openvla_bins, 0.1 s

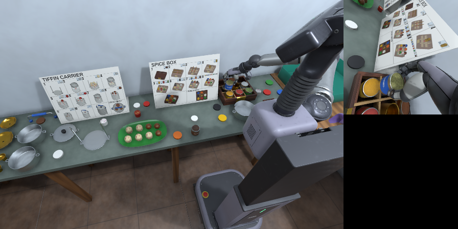R 362 -201 1151, 3 62 78, -88 -35 31, 40, tips 13 12 104, 21 64 105, 5 64 105, -8 36 47. Base. Camera 916, -2 -62 -78

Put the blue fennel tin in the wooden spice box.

125 118 136 128 128 128 78 128 128 128 128 128 128 128 128 128 128 128 128 128 128 128
